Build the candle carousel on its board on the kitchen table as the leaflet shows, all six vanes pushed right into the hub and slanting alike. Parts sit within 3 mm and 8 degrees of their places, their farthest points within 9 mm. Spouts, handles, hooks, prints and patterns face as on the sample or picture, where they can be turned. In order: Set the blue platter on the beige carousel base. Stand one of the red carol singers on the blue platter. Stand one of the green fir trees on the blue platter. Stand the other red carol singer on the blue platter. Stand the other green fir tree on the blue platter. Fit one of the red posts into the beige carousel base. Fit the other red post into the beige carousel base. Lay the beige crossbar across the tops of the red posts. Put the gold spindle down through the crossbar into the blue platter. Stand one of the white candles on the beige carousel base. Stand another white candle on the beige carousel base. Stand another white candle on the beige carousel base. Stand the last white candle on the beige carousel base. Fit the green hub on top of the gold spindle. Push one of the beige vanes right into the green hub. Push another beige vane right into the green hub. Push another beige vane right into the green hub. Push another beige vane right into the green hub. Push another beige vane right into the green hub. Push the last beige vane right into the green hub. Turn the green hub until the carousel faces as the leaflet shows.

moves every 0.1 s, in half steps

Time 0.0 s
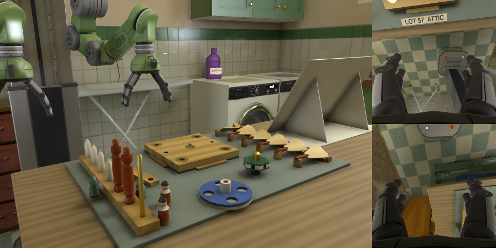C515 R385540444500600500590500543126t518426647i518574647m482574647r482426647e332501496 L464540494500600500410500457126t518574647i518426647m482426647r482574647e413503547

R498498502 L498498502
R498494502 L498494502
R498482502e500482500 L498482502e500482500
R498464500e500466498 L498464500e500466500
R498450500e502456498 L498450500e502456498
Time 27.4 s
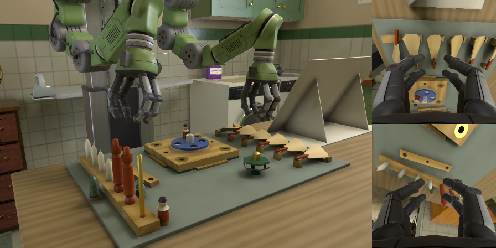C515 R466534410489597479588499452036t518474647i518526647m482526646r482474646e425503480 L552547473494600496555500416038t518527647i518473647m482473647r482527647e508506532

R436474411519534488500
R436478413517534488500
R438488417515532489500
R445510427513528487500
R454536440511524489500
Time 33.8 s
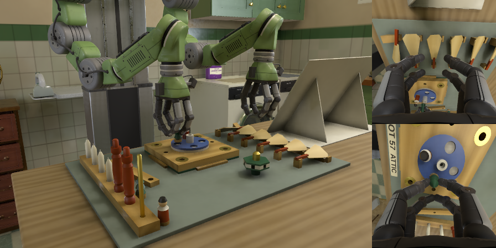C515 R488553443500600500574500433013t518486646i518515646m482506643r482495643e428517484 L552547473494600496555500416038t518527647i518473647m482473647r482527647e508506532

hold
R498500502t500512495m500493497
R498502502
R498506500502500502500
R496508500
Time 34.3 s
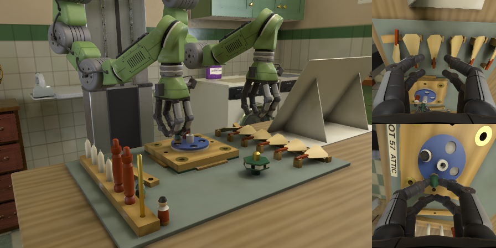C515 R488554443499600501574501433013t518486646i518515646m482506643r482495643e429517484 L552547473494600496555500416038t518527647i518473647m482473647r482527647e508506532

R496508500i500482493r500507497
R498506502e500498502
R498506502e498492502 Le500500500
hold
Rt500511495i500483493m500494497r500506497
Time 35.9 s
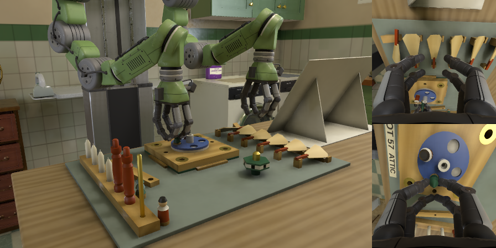C515 R487556443499600501574501433015t518485647i518516647m482507644r482494644e428517485 L552547473494600496555500416038t518527647i518473647m482473647r482527647e508506532

Rt500499500i500502500m500502500r500499500
Rt500498500i500502500m500502500r500498500
R498500502t500498500i500503500m500503500r500497500
R498498502t500492500i500508500m500511502r500488502
R498494502t500490500i500509500m500516502r500484502
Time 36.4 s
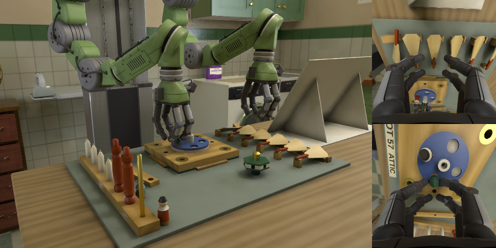C515 R487556443499600501574501433027t518479647i518522647m482514645r482486645e428517485 L552547473494600496555500416038t518527647i518473647m482473647r482527647e508506532

R498484502m500514502r500485502
R498474498500498500500m500509502
R499468484500482502500i500501500m500505501r500495501
R501466466500462502500
R501480442500440502500
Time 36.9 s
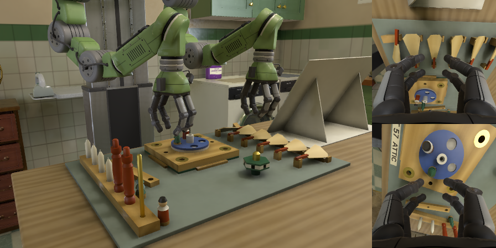C515 R488549438498600501586502449038t518473647i518527647m482526647r482474646e430511482 L552547473494600496555500416038t518527647i518473647m482473647r482527647e508506532

R501496426502420502500r500499500
R503502417500410504500
R502502415498408504500
R503502417498410504500
R501502418498410502500
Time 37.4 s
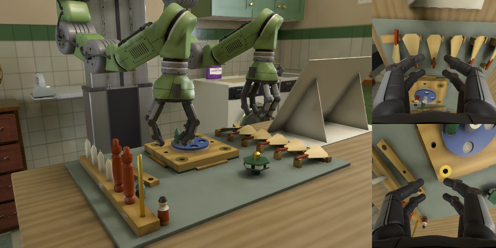C515 R489550415494600499595506530038t518473647i518527647m482527647r482473646e438503470 L552547473494600496555500416038t518527647i518473647m482473647r482527647e508506532

R501502418496408502500
R501504418496408502500
R503504417496408500500
R503504417494410501500
R501504418494410501500
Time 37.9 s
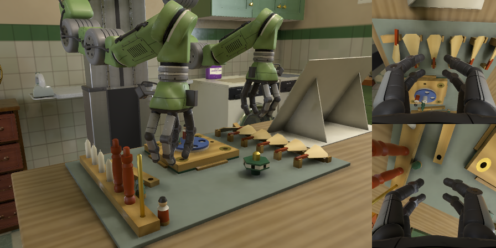C515 R490551392496600492539509592038t518473647i518527647m482527647r482473646e443497458 L552547473494600496555500416038t518527647i518473647m482473647r482527647e508506532

R501502418494408499500
R501502418494408499500
R501504420494412499500
R501504428494422497500
R501506442496436496500
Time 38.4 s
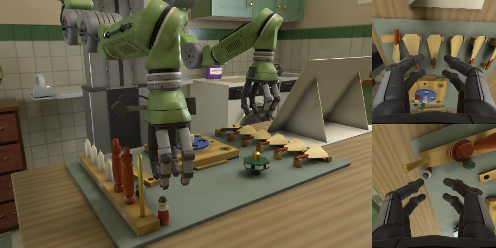C515 R491553370505599489462512592038t518473647i518527647m482527647r482473646e445488443 L552547473494600496555500416038t518527647i518473647m482473647r482527647e508506532

R499512466496460498500
R501516486496482498500
R500512498498494498500
hold
hold
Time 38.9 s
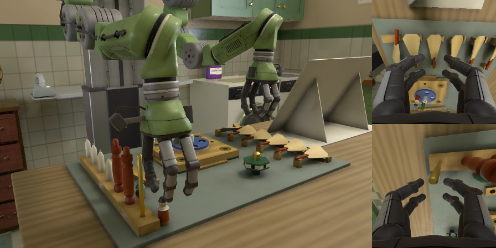C515 R491555367507599488450514585038t518473647i518527647m482527647r482473646e445486439 L552547473494600496555500416038t518527647i518473647m482473647r482527647e508506532

hold
R498506502e502512498
R498518502e502514498
R498530502
R500534502498500500500
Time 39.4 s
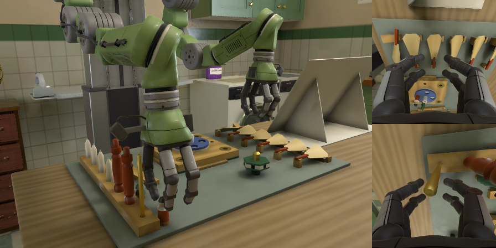C515 R491560366507599488450514585038t518473647i518527647m482527647r482473646e445489439 L552547473494600496555500416038t518527647i518473647m482473647r482527647e508506532

R500532504
R500522504
hold
hold
R498498502
hold
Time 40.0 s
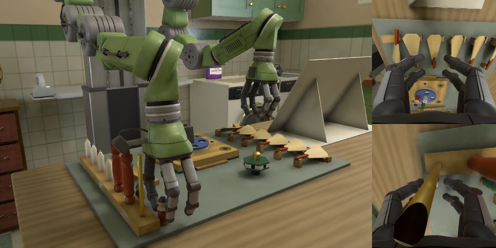C515 R491565367507599488450514585038t518473647i518527647m482527647r482473646e446490439 L552547473494600496555500416038t518527647i518473647m482473647r482527647e508506532

Rt500504500i500497500m500497500r500503500
Rt500509500i500491500m500492500r500508500
Rt500513500i500488500m500488500r500512500
Rt500503500i500495500m500495500r500505500
Rt500510496i500486495m500486495r500514495
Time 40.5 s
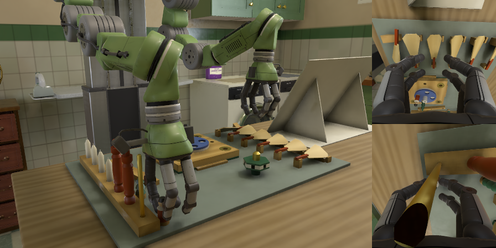C515 R491565367507599488450514585019t518483647i518518647m482517647r482482646e446490439 L552547473494600496555500416038t518527647i518473647m482473647r482527647e508506532

Rt500522490i500470485m500470485r500529486
Rt500532482i500458473m500459474r500541474
Rt500532481i500456470m500466476r500534476
Rt500530483i500458472m500470480r500530480
Rt500528484i500461475m500473482r500527482
R498496502t500526486i500463478m500475484r500525484
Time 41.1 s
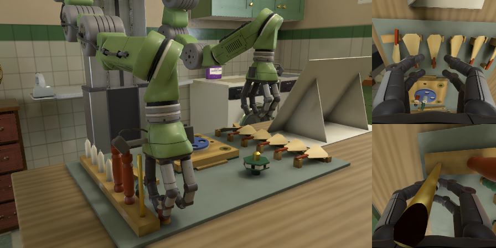C515 R491565367507599488450514585012t518487645i518515645m482505641r482495641e446490439 L552547473494600496555500416038t518527647i518473647m482473647r482527647e508506532

R498486504t500524487i500465480m500477486r500524486
R499474508500502500500t500523488i500466481m500478487r500522487
R505470532500512500500t500522489i500467482m500479488r500521488
R511472559500524500500i500468483m500480488
R516478585500534500500t500521490m500480489r500520489
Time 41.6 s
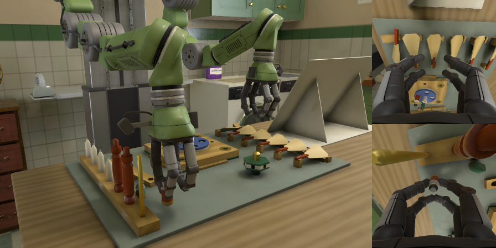C515 R493559375506599487461515591012t518487645i518515645m482505642r482495642e445494445 L552547473494600496555500416038t518527647i518473647m482473647r482527647e508506532

R519482599500542500500i500469484m500481489r500519489
R522484604500546502500t500520490i500470484
R522486604502546502500i500470485m500482490r500518490
R522486604502544500500t500520491i500471485
R522486604502544500500m500483491r500517491
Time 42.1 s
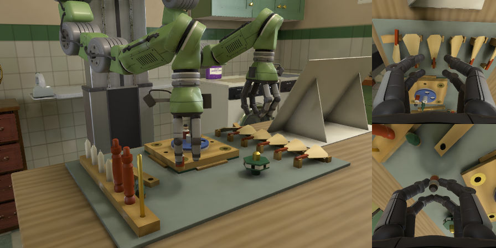C515 R498555403500599485501515599012t518487646i518515646m482505642r482495642e443502464 L552547473494600496555500416038t518527647i518473647m482473647r482527647e508506532

R522486604502546500500t500519491
R522486604502546500500i500472486
R522486604502546502500t500518492i500473487m500485492r500515492
R521486602500544502500t500517492i500474488
R520492593500540500500i500475488m500486493r500514493
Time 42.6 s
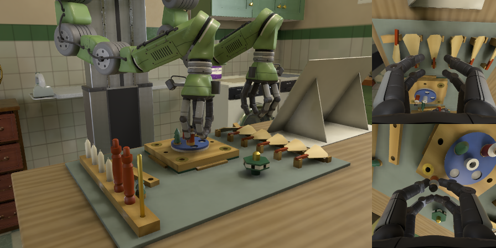C515 R504551431494599486541515590013t518486646i518515646m482505642r482494642e443505477 L552547473494600496555500416038t518527647i518473647m482473647r482527647e508506532

R515502575502532500500
R508512543502520500500m500487493r500513493
R502522518t500516493i500475489r500513494
R498516504i500476489m500487494
hold
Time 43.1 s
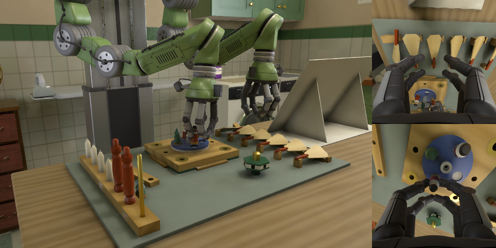C515 R506554439492599487552515584013t518486646i518515646m482505642r482494643e443508481 L552547473494600496555500416038t518527647i518473647m482473647r482527647e508506532

Rm500488494r500512494
Rt500515493i500477490
R498498500502500500500t500514494i500479491m500490495r500511495
R496500498508500495500r500510495e495496494
R494502499511500491500
R494502499509500493500
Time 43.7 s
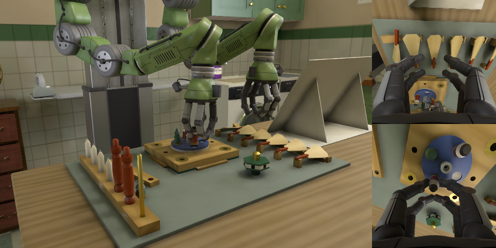C515 R506555438496600492552509585013t518486646i518515646m482505643r482494643e442507480 L552547473494600496555500416038t518527647i518473647m482473647r482527647e508506532

R496504498
R498506500
R498506502t500513494i500480491m500491495r500509495
R498506502
hold
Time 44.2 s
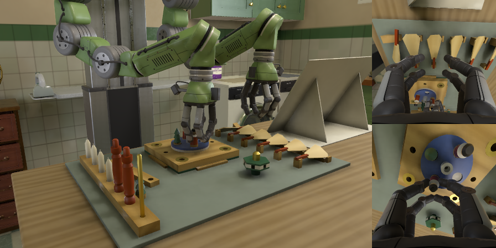C515 R506556438496600494552507585013t518486646i518515646m482505642r482494643e442508479 L552547473494600496555500416038t518527647i518473647m482473647r482527647e508506532

R498502500t500514494i500478490m500490495r500510495
Rt500515494i500477490m500489495r500511495
hold
hold
R496500502t500508497i500488496m500494498r500506498
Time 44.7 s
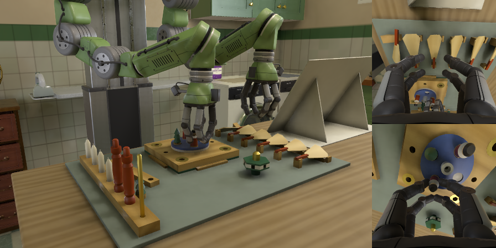C515 R506557438497600494552507585013t518486646i518515646m482505643r482494643e442508479 L552547473494600496555500416038t518527647i518473647m482473647r482527647e508506532

R496502502t500500499i500500501m500500499r500501500
R498502500t500499500i500501500m500501500r500499500
Rt500499500i500501500m500501500r500499500
Rt500498500i500502499m500502500r500498500
Rt500498500i500502500m500502500r500497500
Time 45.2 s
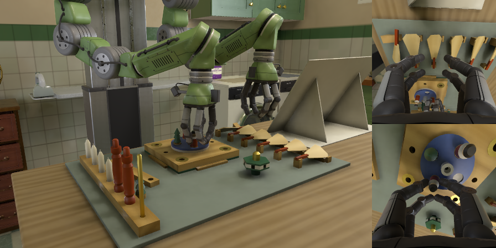C515 R505557438497600494552507585018t518483647i518517647m482507643r482492643e441509479 L552547473494600496555500416038t518527647i518473647m482473647r482527647e508506532

R498498502t500491500i500509500m500512502r500488502
R498494502i500509500m500515503r500485503
R498482502i500506500m500514503r500487503
R496470498500498500500m500509502r500492502
R491450489500492500500t500499500
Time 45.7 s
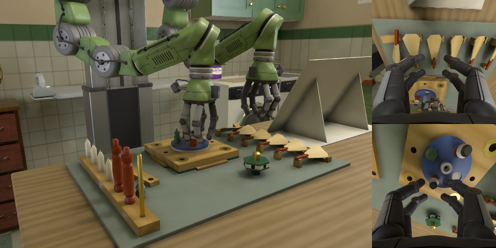C515 R505554438497600494552507585035t518475647i518526647m482523646r482477646e442507479 L552547473494600496555500416038t518527647i518473647m482473647r482527647e508506532

R482438474500484500500r500497500
R467458449502468500500
R455492426504454500500m500501500
R450508416504446500500
R448512414502446500500
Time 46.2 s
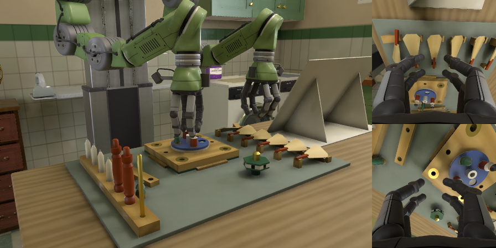C515 R497547423499600496521504598036t518474647i518526647m482525647r482474647e439502473 L552547473494600496555500416038t518527647i518473647m482473647r482527647e508506532

R448512416502446500500
R448512418502446500500
R450510418502446500500
R450510418502446500500
R453510424500450500500
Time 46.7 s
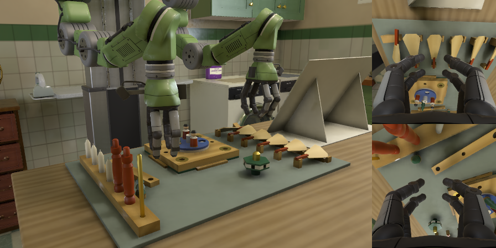C515 R483550400500600500470501595036t518474647i518526647m482526647r482474647e437498461 L552547473494600496555500416038t518527647i518473647m482473647r482527647e508506532

R460512433500456500500
R474516458500472500500
R488520483498488500500
R496512496498496500500
R498502502
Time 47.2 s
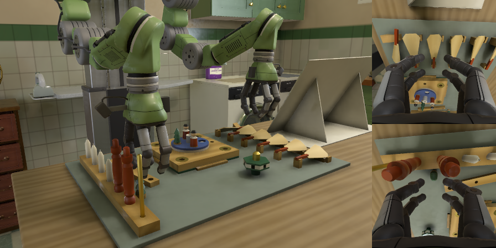C515 R478555389500600500449500586036t518474647i518526647m482526647r482474647e436496454 L552547473494600496555500416038t518527647i518473647m482473647r482527647e508506532

hold
hold
R500506502
R500516502
R500528502e502504498 Le502502498
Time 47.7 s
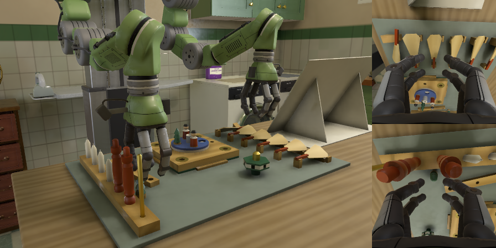C515 R478557389500600500449500586036t518474647i518526647m482526647r482474647e436497455 L552547473494600496555500416038t518527647i518473647m482473647r482527647e508506532

R498536502
R498532502
R498522502
hold
hold
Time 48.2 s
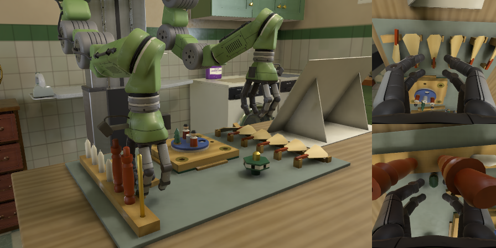C515 R478564389500600500449500586036t518474647i518526647m482526647r482474647e436499455 L552547473494600496555500416038t518527647i518473647m482473647r482527647e508507532

hold
hold
Rt500506500i500495500m500494500r500505500
Rt500511500i500489500m500489500r500511500
Rt500512500i500488500m500488500r500512500
Rt500504498i500493498m500493498r500507498
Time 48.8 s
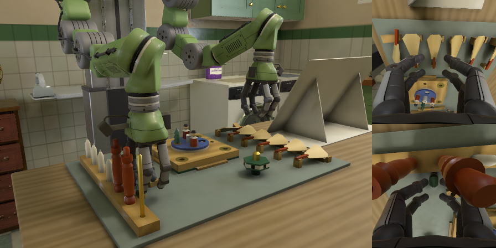C515 R478564389500600500449500586018t518484647i518517647m482517647r482482647e436499455 L552547473494600496555500416038t518527647i518473647m482473647r482527647e508506532

Rt500515494i500479491m500479491r500521491
Rt500524487i500466481m500468481r500532482
Rt500531482i500459473m500463475r500537475
Rt500530482i500458472r500531478
R500492502i500459473m500470479r500530479
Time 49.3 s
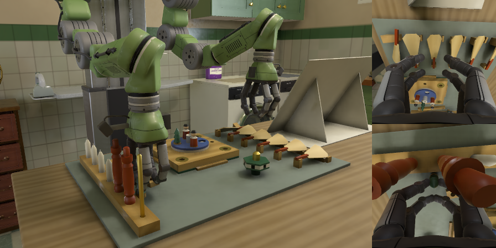C515 R478564389500600500449500586012t518487645i518515645m482504641r482495642e436499455 L552547473494600496555500416038t518527647i518473647m482473647r482527647e508506532

R500480502t500529484i500459474m500471480r500529480
R503462512
R513442529500502500500
R525442552t500528485i500460475m500472481r500528481
R539456577500504502500
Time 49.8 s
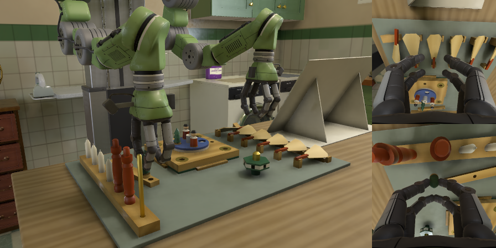C515 R481553395501600499450501587012t518487645i518515645m482504642r482495642e436497459 L552547473494600496555500416038t518527647i518473647m482473647r482527647e508506532

R549470594t500527485i500461476m500473482r500527482
R551476598502504500500t500526486i500462477m500474483r500526483
R551476596502504500500i500463478m500474484r500526484
R551476596502504500500t500525486m500475484r500525484
R551476596502504500500t500525487i500464479r500525485
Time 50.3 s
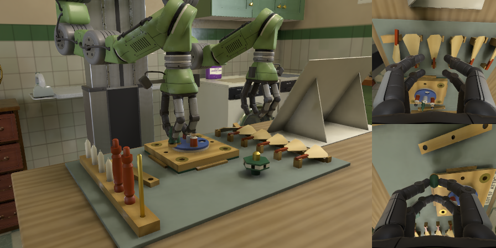C515 R495546421500600499453501589012t518487645i518515645m482504642r482495642e438497472 L552547473494600496555500416038t518527647i518473647m482473647r482527647e508506532

R549476596502504500500
R549476596502504500500t500524487m500476485r500524485
R549476596502504500500
R546488590502504500500t500524488i500465480r500524486
R539512577e514502523 Le502502498
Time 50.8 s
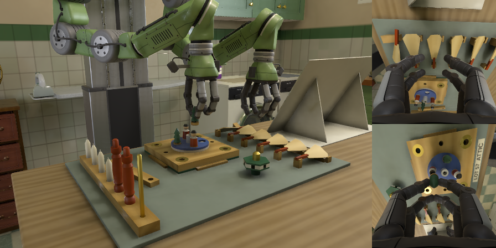C515 R508540446500600500457500590012t518487645i518515645m482505642r482495642e442497481 L552547473494600496555500416038t518527647i518473647m482473647r482527647e508506532

R527534554500502500500m500477486r500523486
R512548527
R503550510t500523488i500466481
R498540502i500467482m500478487r500522487
R496524500
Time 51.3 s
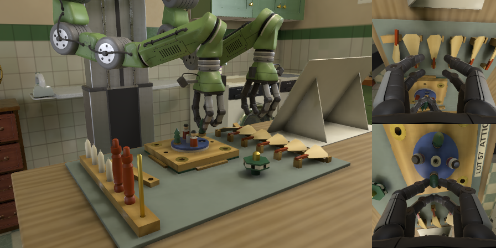C515 R512552454499600500458500591012t518486646i518515645m482505642r482495642e443502484 L552547473494600496555500416038t518527647i518473647m482473647r482527647e508507532

R496510500
hold
hold
R498502500
R498506500
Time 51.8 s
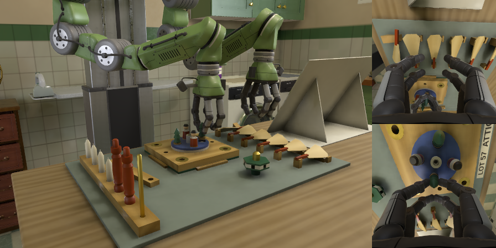C515 R512554454500600500458500591012t518486646i518515646m482505642r482495642e442503484 L552547473494600496555500416038t518527647i518473647m482473647r482527647e508507532

R498506500t500522489i500468483m500479488r500521488
R498506500
R498506500
R498504500
R498502502
